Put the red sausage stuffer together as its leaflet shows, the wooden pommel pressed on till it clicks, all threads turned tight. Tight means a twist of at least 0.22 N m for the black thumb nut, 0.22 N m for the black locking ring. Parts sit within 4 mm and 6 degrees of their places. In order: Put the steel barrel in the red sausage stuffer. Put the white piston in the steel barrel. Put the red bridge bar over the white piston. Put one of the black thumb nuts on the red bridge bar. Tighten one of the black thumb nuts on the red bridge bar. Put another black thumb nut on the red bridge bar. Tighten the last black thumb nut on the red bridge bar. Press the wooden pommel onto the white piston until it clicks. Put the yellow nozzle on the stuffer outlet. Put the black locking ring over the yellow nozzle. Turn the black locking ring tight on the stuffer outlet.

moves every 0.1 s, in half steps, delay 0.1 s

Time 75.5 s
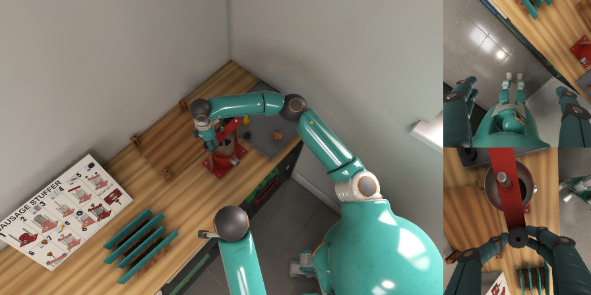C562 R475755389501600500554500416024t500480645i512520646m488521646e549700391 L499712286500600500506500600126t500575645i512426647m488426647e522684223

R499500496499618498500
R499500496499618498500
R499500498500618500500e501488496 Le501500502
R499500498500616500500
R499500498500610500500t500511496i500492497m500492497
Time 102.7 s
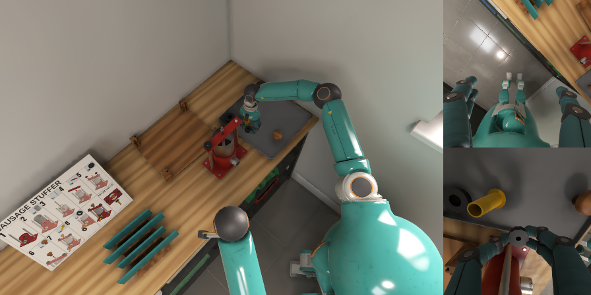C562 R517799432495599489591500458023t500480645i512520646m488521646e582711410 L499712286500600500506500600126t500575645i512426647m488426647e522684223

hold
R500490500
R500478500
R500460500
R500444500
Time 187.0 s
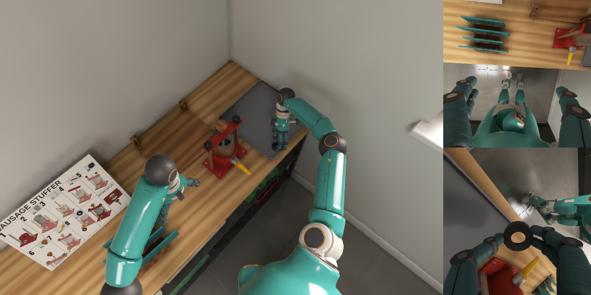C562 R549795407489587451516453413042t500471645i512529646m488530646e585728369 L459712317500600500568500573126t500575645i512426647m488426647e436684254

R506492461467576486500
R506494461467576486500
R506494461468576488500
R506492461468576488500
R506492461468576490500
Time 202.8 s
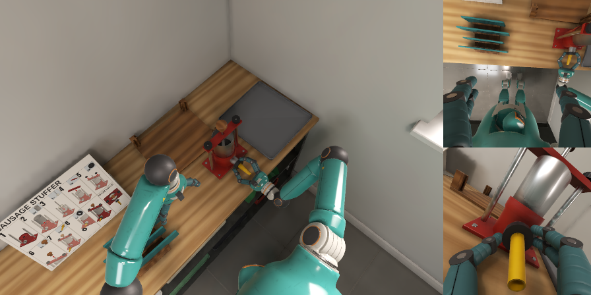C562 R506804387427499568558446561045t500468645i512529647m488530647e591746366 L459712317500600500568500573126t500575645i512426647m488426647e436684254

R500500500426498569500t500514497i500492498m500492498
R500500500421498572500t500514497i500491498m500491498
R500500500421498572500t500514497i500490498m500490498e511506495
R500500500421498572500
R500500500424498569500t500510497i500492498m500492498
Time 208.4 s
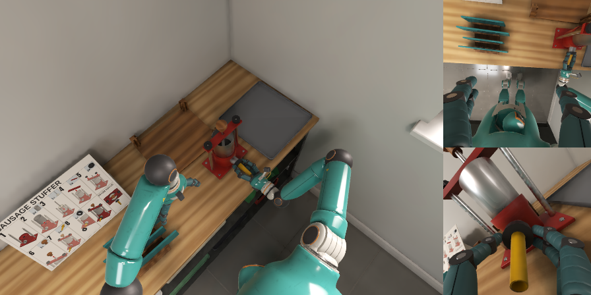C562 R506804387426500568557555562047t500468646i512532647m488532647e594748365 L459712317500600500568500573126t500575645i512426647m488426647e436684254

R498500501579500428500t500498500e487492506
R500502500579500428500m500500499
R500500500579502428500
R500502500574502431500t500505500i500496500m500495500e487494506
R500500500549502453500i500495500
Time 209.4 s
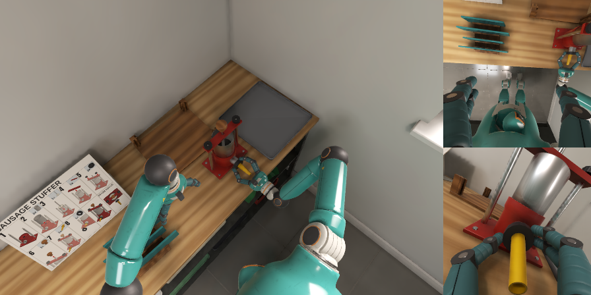C562 R505804387427500568560452564044t500470646i512531647m488532647e591746366 L459712317500600500568500573126t500575645i512426647m488426647e436684254

R500500500421498572500t500513496m500489498
R502500499419498575500t500513496i500489498m500488498e511506495
R501500498419498575500
R501500498426498569500t500510498i500492499m500492499
R501502498450498545500t500503500i500497500m500497500
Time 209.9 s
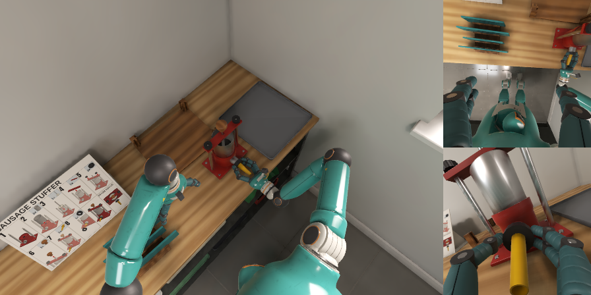C562 R505804387427499568560548564042t500471645i512530646m488530646e594748365 L459712317500600500568500573126t500575645i512426647m488426647e436684254

Rt500499500i500501500m500501500
R499502498517500485500t500498500i500502500m500502500e493496504
R499500498544500458500t500497500i500504500m500504500
R500500500564500440500
R500500500576502431500m500501500e487494506
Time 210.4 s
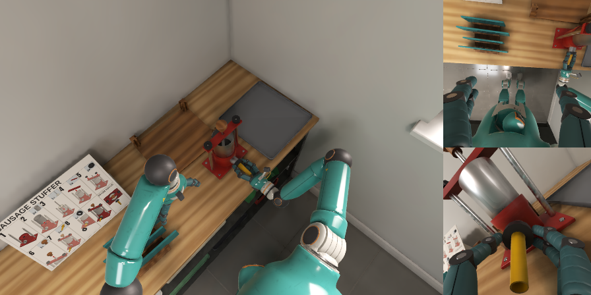C562 R506804387427500568557555562048t500468646i512532647m488532647e594748365 L459712317500600500568500573126t500575645i512426647m488426647e436684254

R500500500579502428500t500498500
R498500501579502428500
R500502500579500426500e487494506
R500500500574500431500t500505500i500496500m500496500
R500498500550502455500i500495500m500495500
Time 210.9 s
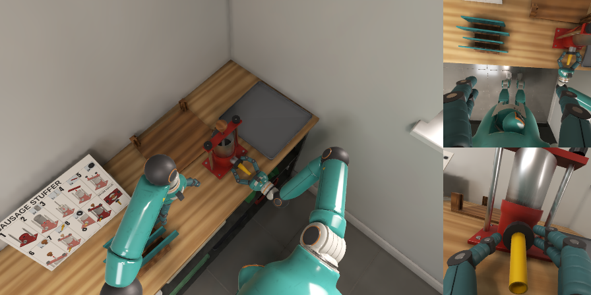C562 R506804387427500568562459567051t500465646i512534647m488534647e591746366 L459712317500600500568500573126t500575645i512426647m488426647e436684254

Rt500506500i500495500m500495500
R500502500483500515500t500501500i500495500m500499500
R500502500456498542500t500502499i500499500
R500500500436498560500t500507498i500496499m500495499e508500498
R500500500424498569500t500512497i500492498m500491498
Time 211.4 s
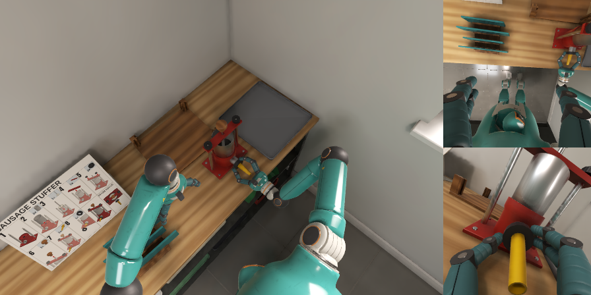C562 R505804387427499568560452564045t500469646i512530647m488532647e591746366 L459712317500600500568500573126t500575645i512426647m488426647e436684254

R500500500421498572500t500514496i500489497m500488497
R500500500421498572500m500489498e509506495
R500500500421498574500
R500500500424498569500t500510498i500492499m500492499
R499500498448498546500t500503500i500497500m500497500
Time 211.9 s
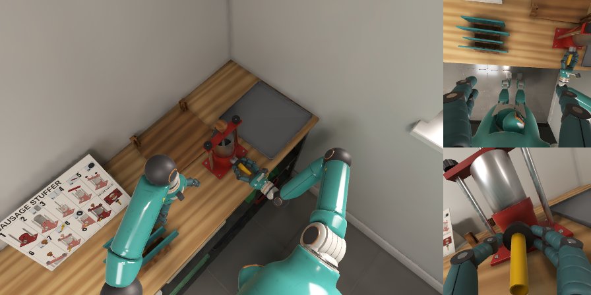C562 R505804387427499568559547565042t500471645i512529646m488530646e594748365 L459712317500600500568500573126t500575645i512426647m488426647e436684254

R499502498477500521500t500499500i500501500m500501500
Rt500498500i500502500m500502500
Rt500497500i500503500m500504500
Ri500503500
R500498500m500501500
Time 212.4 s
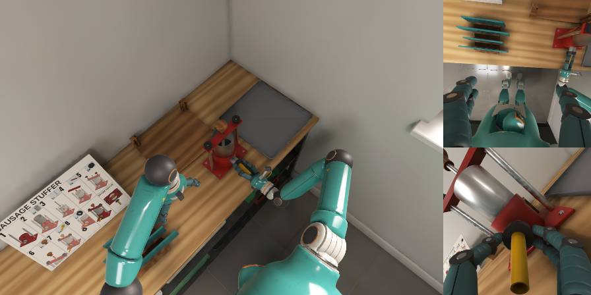C562 R505804387427500568546573550047t500468646i512532647m488532647e595749364 L459712317500600500568500573126t500575645i512426647m488426647e436684254

R500498500505500496500
R501498502523500479500t500498500e493494504
R501500502546500458500
R500500500564502440500
R500500500574502431500e487492506
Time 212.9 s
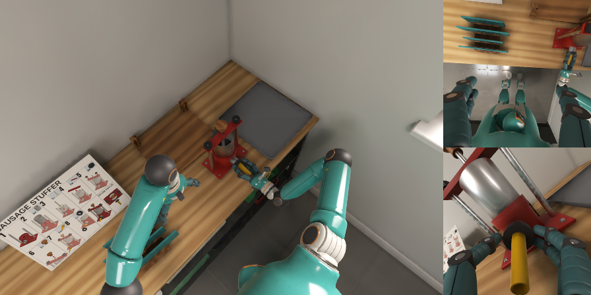C562 R505804387426499568556555562051t500466646i512534647m488534647e594748365 L459712317500600500568500573126t500575645i512426647m488426647e436685254

R500502500577502428500
R500500500581502425500
R500502500581502425500e487492506
R500500500574500431500t500505500i500496500m500496500
R500500500550500455500i500495500m500495500
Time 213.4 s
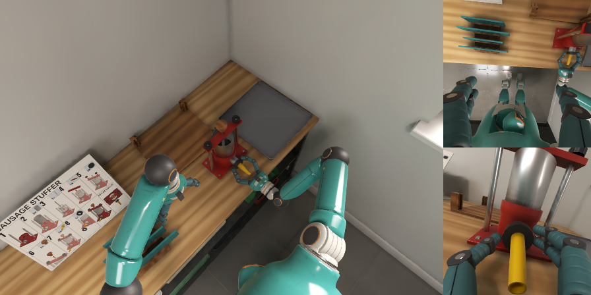C562 R506804387427499568562459567051t500465646i512534647m488534647e591746366 L459712317500600500568500574126t500575645i512426647m488426647e436684254

Rt500505500i500495500m500495500
R500500500483500515500t500501500i500495500m500499500
R500500500455500540500i500499500
R500500500436498560500t500506498i500497499m500496499e506502498
R500500500424498569500t500512497i500493498m500491498
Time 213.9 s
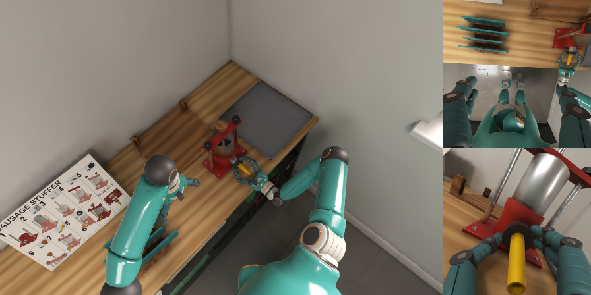C562 R506804387427499568560451564045t500468646i512529647m488531647e592746366 L459712317500600500568500573126t500575645i512426647m488426647e436684254

R498500501421498572500t500515496i500490498m500488498
R500500500419498575500i500490498m500489498
R500500500419498575500e509506495
R500500500426498569500t500510497i500492498m500492498
R499500498450500545500t500503499i500497499m500497499
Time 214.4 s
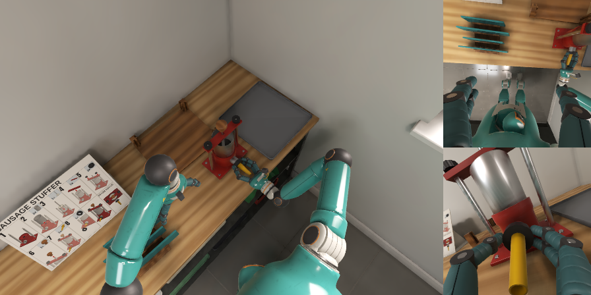C562 R506804387427499568559548565042t500470645i512529646m488530647e594748365 L459712317500600500568500573126t500575645i512426647m488426647e436684254

Rt500499500i500501500m500501500
R499500498517500485500t500498500i500502500m500502500
R499500498544500458500t500497500i500503500m500503500e491494505
R500500500564500440500t500497500i500503500m500503500
R498500501576500431500
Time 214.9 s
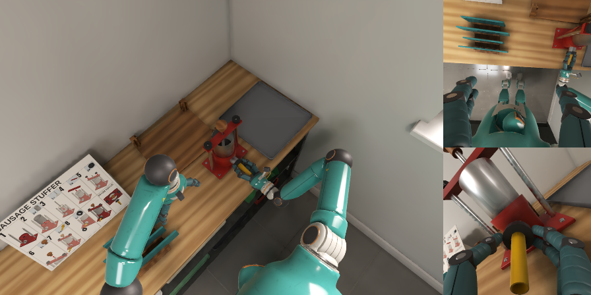C562 R506804387427500568557555561047t500468645i512532646m488532647e594748365 L459712317500600500568500573126t500575645i512426647m488426647e436684254

R500500500579502428500t500498500e487494506
R500500500579502428500
R498500501579502426500
R500502500574502431500t500504500i500496500m500496500e487492506
R500500500550500455500t500505500i500495500m500495500
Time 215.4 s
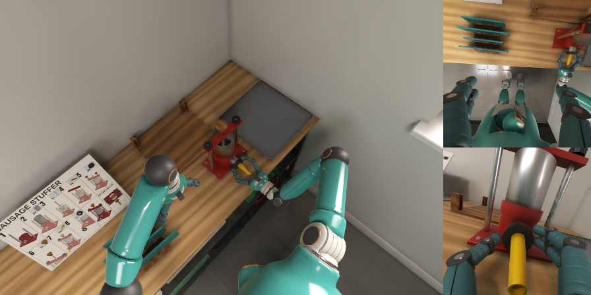C562 R505804387427500568562459567052t500465645i512534646m488534647e592746366 L459712317500600500568500573126t500575645i512426647m488426647e436684254

Rm500495500
R502502499483500515500t500500501i500495500m500495500
R502500499455500540500t500501500i500500501m500499500
R500500500435498558500t500506499i500497500m500496499
R500500500424498569500t500512497i500494498m500492498e507506496
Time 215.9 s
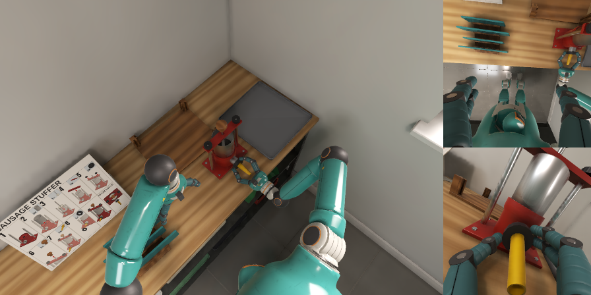C562 R505804387427499568560452564046t500468646i512529647m488531647e591746366 L459712317500600500568500573126t500575645i512426647m488426647e436684254

R500500500421498574500t500514496i500490497m500489497
R500500500421500574500i500490497
R500500500421498574500t500513497i500489498m500488498e509506495
R500500500424498569500t500510498i500492499m500491499
R499500498448498546500t500503500i500497500m500497500
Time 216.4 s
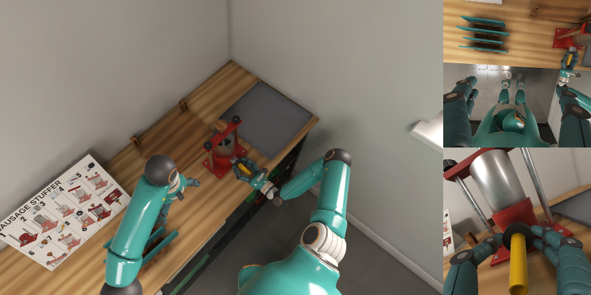C562 R505804387427499568559548565042t500471645i512529646m488530646e594748365 L459712317500600500568500573126t500575645i512426647m488426647e436684254

R499500498482500518500t500499500i500501500m500501500
R499500498517500485500t500498500i500502500m500502500
R499500498544500458500t500497500i500503500m500503500
R500500500564502440500i500502500m500503500e488492508
R500500500576502431500i500502500
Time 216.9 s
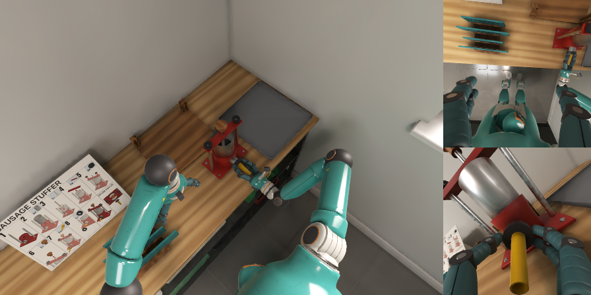C562 R505804387426500568557555561047t500468646i512532647m488532647e595748364 L459712317500600500568500573126t500575645i512426647m488426647e436684254

R498500501579500428500t500498500m500501500
R501500502579500428500e487492506
R501500502581502427500
R500500500576502431500t500505500i500495500m500496500
R500500500549502453500m500495500
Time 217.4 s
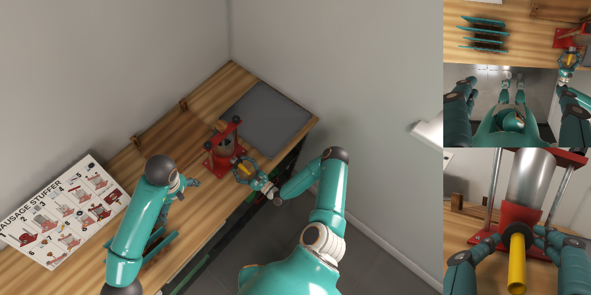C562 R505804387426499568562459567051t500466646i512534647m488534647e591746366 L459712317500600500568500573126t500575645i512426647m488426647e436684254

Rt500505500i500495500m500495500
R500500500483500515500t500500499i500495500m500495500e496498501
R500500500456498542500t500501500i500499500m500499500
R500500500436498560500t500507499i500496499m500496499
R500502500424498569500t500513497i500494498m500492498
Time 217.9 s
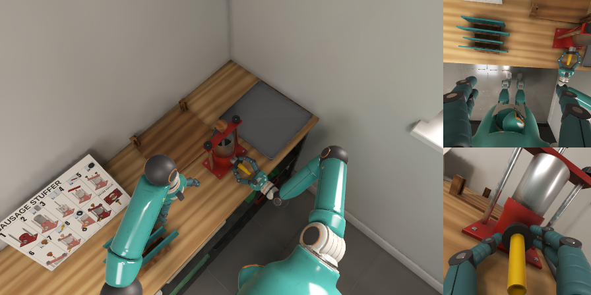C562 R505804387427499568560452564045t500468646i512529647m488530647e591746366 L459712317500600500568500573126t500575645i512426647m488426647e436684254

R500500500421498572500t500516496i500490497m500489497e509506495
R500500500419498575500t500514496
R500500500419498575500i500489497m500488497
R499500498426498569500t500510497i500492498m500491498e507506496
R499500498450500545500t500504500i500497500m500497500
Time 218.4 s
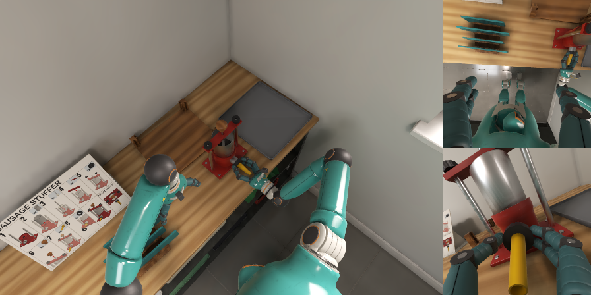C562 R505804387427499568559548565042t500470645i512529646m488530647e595748365 L459712317500600500568500573126t500575645i512426647m488426647e436684254

R499500498477500521500t500499500i500501500m500501500
Rt500498500i500502500m500502500
Rt500497500i500503500m500503500
Rt500497500i500503500m500503500
hold
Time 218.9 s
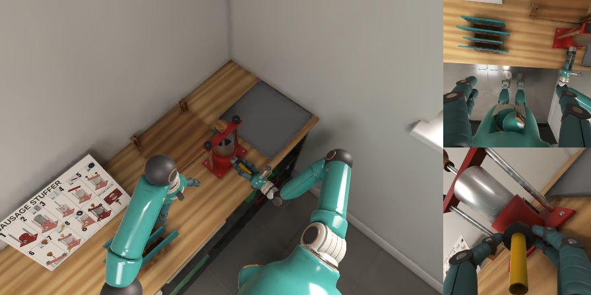C562 R505804387427499568546573550047t500468646i512532647m488533647e595748364 L459712317500600500568500573126t500575645i512426647m488426647e436684254

R500500500503500497500m500501500
R500502500523500479500t500499500
R498502501546500458500
R498502501564502440500e487494506
R499500498574502431500
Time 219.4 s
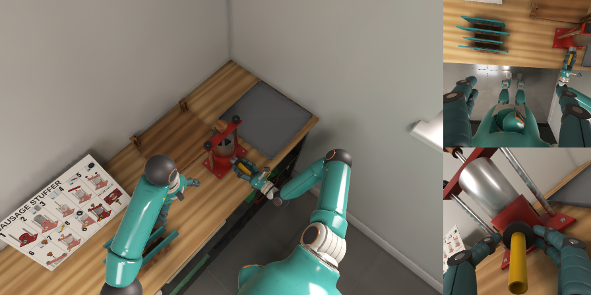C562 R505804387426499568556555562051t500466646i512533647m488534647e594748364 L459712317500600500568500573126t500575645i512426647m488426647e436684254

R499500498579502426500
R500502500579502426500e487494506
R500500500579500428500
R500502500576500431500t500505500i500496500m500496500
R501500502549502453500i500495500m500495500
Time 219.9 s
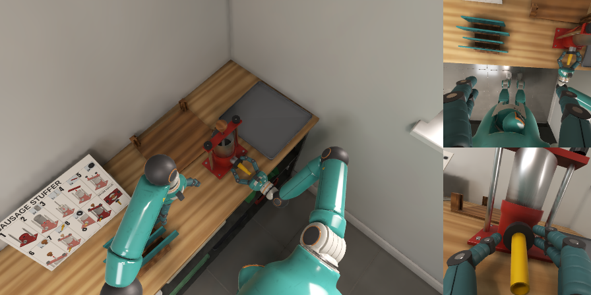C562 R505804387426499568562460567051t500465646i512533647m488534647e591746366 L459712317500600500568500573126t500575645i512426647m488426647e436684254

Rt500505500i500495500m500495500
R500500500484500517500i500501500m500499500e497496503
R500500500454498544500t500506498i500497499m500496499
R500500500434498560500t500512497i500492498m500491498
R500500500423498572500t500516495i500487497m500487497
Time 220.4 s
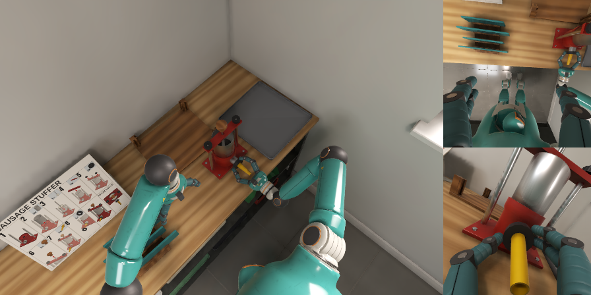C562 R505804387427499568560453564045t500470646i512531647m488532647e591746366 L459712317500600500568500573126t500575645i512426647m488426647e436684254

R500500500417498575500e509506495
R499500498419498573500t500516496m500487497
R499500498437498557500t500515496
R501500498459500539500m500487497
R499502498479500521500
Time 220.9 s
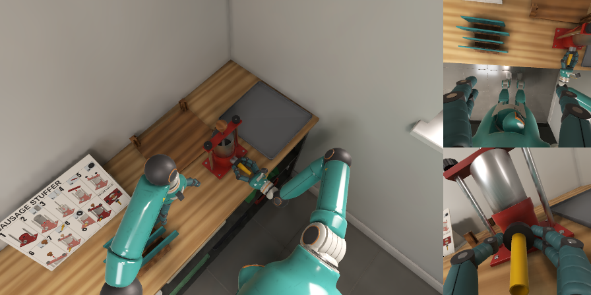C562 R505804387427499568561543567042t500471645i512530646m488531646e594748365 L459712317500600500568500573126t500575645i512426647m488426647e436684254

R499504498
R499504496496498501500
hold
hold
R499504496498500501500t500511497i500492498m500489498
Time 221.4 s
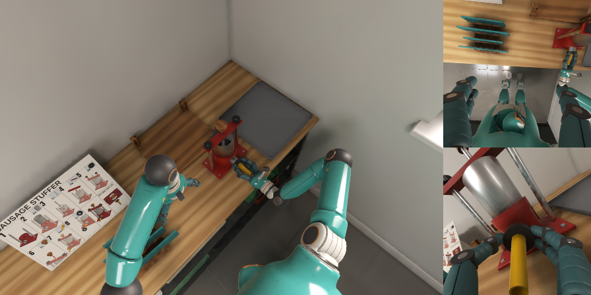C562 R505803388427499568557554562042t500471645i512529646m488531646e595748364 L459712317500600500568500573126t500575645i512426647m488426647e436684254

Rt500504499i500497499m500496499
Rt500499500i500501500m500501500
Rt500498500i500502500m500502500
Rt500497500i500503500m500503500
Rt500496500i500503500m500504500
Rm500503500
Ri500502500m500501500
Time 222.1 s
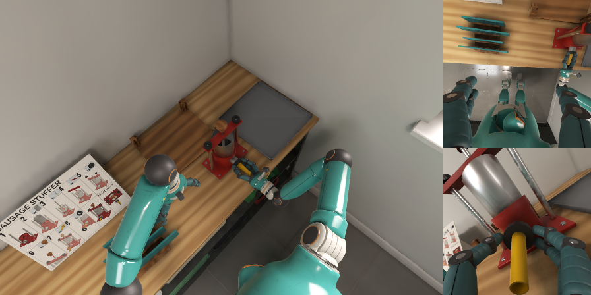C562 R505804387427499568557555562049t500468645i512533646m488534647e595748364 L459712317500600500568500573126t500575645i512426647m488426647e436684254

Rt500496500i500503500m500501500
Rm500501500
hold
hold
Rt500499500
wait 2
R503500497505500495500i500501500
R509502493513500488500
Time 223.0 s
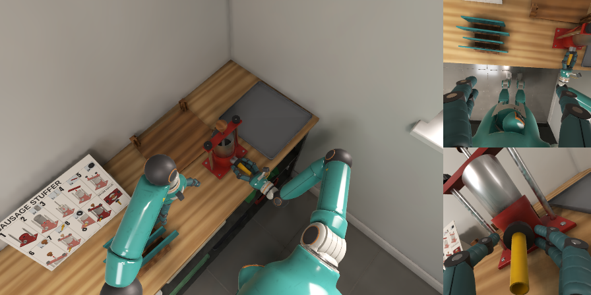C562 R505804387427499568557554562057t500462645i512536646m488536646e595748364 L459712317500600500568500573126t500575645i512426647m488426647e436684254

R517502485526500476500e501494502
R521500479536500465500
R525496478541502461500
R529490479541502461500
R531474491530500473500
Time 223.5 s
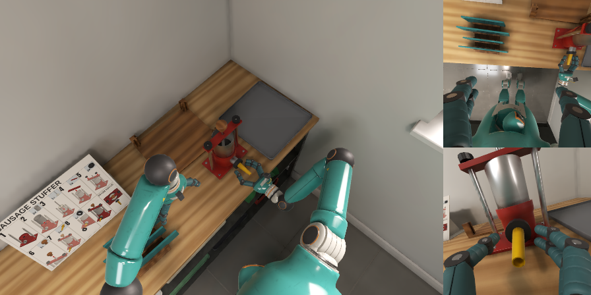C562 R511803382427500568567516572057t500462645i512537646m488536646e596746364 L459712317500600500568500573126t500575645i512426647m488426647e436684254

R533456507517500485500
R537446521509500493500
R541444528
R544448529500500500500
R541458528
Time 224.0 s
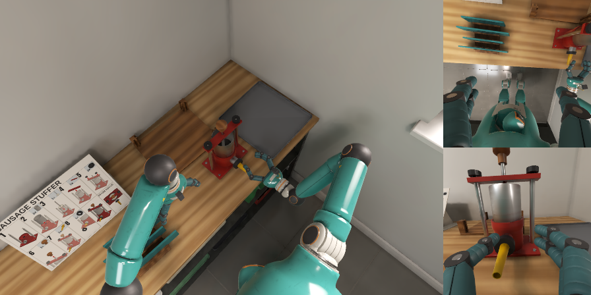C562 R521791386427500568568500573057t500462645i512537646m488536646e604732361 L459712317500600500568500573126t500575645i512426647m488426647e436684254

R531474522
R521486515
R510492507
hold
hold
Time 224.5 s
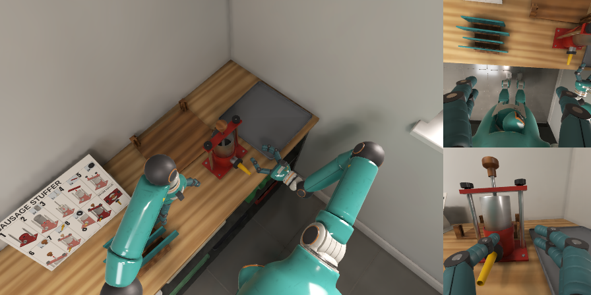C562 R527785391427500568568500573057t500462645i512537646m488536646e610722357 L459712317500600500568500573126t500575645i512426647m488426647e436684254

hold
hold
hold
hold
hold
